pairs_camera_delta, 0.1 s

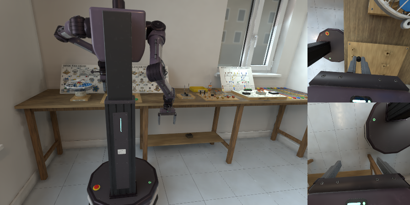R 102 159 1253, -3 95 31, -99 2 -15, 110. L -406 -110 1328, -3 95 31, -15 -32 94, 13. Base. Camera 1184, 3 -95 -31

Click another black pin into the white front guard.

R: position x=+0 y=+0 z=+0 | L: position x=-41 y=-34 z=+17 grip=-13 | base forward=+0 left=+0 turn_left=+0.0
